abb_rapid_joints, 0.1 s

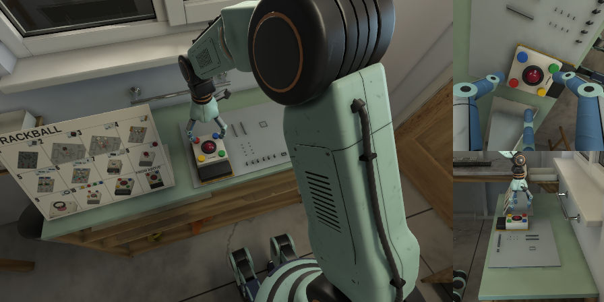R joints -14 26 93 -3 50 -154, 490 123 137, 0 0 -100, -98 17 0, 89, tips 0 -53 147, 45 26 147, -45 26 147. Torso joints 172. Base. Head -17 57. Camera 46 189 698, 52 -16 -84, -30 -95 0
MoveAbsJ [-13.7,26.3,93.4,-3.4,49.9,-154.4], vmax, fine, tool0;
g_MoveTo 89.0;
Set_thumb [0.0,-52.8,146.7];
Set_index [45.5,26.4,146.5];
Set_middle [-45.1,26.1,146.7];
Set_torso [171.8];
Set_base [0.0,0.0,0.0];
Set_head [-17.3,57.2];

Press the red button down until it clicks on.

MoveAbsJ [-10.3,21.0,101.2,-2.7,47.5,-158.0], vmax, fine, tool0;
g_MoveTo 89.9;
Set_thumb [0.0,-53.4,146.8];
Set_index [45.6,26.5,146.6];
Set_middle [-45.3,26.3,146.4];
Set_base [0.1,0.0,0.0];
